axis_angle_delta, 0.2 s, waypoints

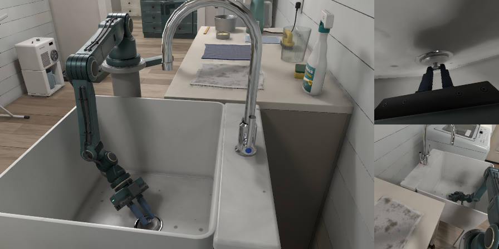R 491 -200 579, 75 19 -64, -25 97 0, 19. Camera 1085 -481 1278, -70 52 -49, 60 80 -1

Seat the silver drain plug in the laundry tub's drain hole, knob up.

position: -0.1 0.1 -0.3; rotation: 0.03 0.98 -0.20 0.4; gripper: 5.9
